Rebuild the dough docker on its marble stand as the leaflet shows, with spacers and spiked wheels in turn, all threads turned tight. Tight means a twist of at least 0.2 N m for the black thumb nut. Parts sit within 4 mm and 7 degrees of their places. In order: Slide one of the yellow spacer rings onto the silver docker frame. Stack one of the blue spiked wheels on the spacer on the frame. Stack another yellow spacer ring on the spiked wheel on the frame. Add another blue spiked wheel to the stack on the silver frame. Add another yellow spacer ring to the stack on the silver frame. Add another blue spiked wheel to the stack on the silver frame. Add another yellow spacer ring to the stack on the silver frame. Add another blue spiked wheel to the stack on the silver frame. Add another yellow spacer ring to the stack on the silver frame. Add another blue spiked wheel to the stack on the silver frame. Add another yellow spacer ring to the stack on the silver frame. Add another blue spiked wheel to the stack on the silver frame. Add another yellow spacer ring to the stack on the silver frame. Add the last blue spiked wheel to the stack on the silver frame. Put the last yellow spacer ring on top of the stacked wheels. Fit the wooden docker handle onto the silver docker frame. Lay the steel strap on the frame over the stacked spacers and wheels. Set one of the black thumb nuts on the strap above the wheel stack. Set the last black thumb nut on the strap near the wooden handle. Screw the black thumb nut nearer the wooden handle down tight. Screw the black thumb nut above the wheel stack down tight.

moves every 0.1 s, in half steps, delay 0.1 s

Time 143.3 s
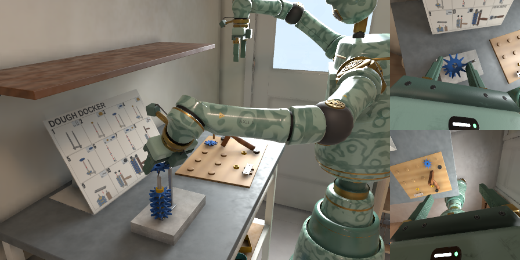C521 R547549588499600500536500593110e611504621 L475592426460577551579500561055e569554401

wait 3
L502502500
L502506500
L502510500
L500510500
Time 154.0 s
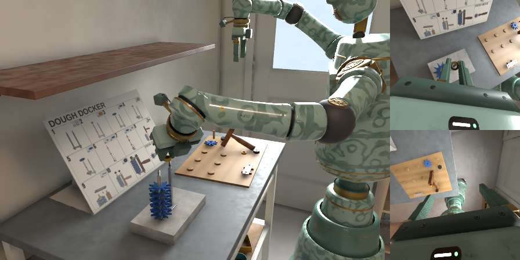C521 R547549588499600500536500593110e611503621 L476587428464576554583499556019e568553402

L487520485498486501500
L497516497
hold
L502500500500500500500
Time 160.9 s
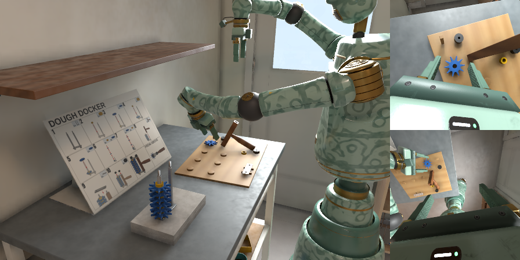C521 R547549588499600500536500593110e611503621 L517625559541585533562500422066e545572489

L499526494
L499532494500502500500
L501530496
L502520499
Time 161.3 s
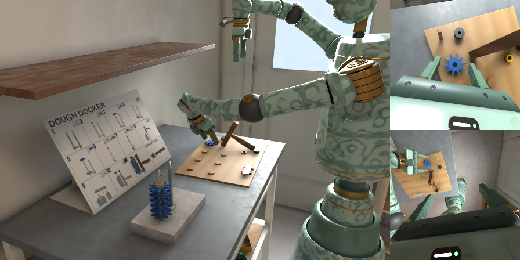C521 R547549588499600500536500593110e611503621 L517632558542585533562500421066e547574491

L500510500
hold
hold
L502498500500500500481
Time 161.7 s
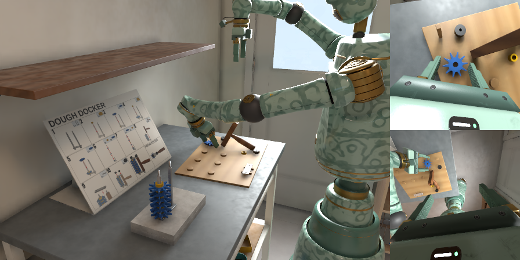C521 R547549588499600500536500593110e611503621 L517633558542585533562500421061e547574492

hold
hold
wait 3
L500492498500496502500
L499482496500490502500
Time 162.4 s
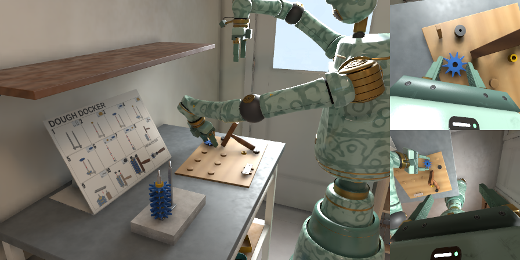C521 R547549588499600500536500593110e611503621 L517632558541585533562500422055e547574490

L491466475500482500500
L487456452500476498500
L478452425500474498500
L474454408500474498500
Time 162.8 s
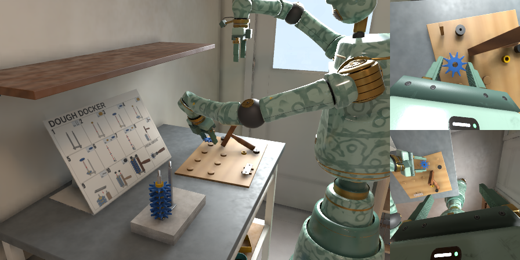C521 R547549588499600500536500593110e611503621 L514624549535585539574500432055e543575473

L472456399500474498500
L472460399500476498500
L470460399500476500500
L468460398500474500500
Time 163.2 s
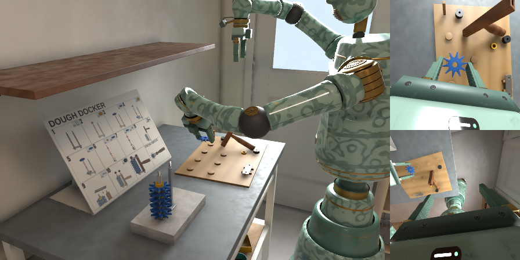C521 R547549588499600500536500593110e611503621 L508616529528585545585500447055e543572451

L469460396500474498500
L470460399500472498500
L470460399500472500500
L470460399500470500500
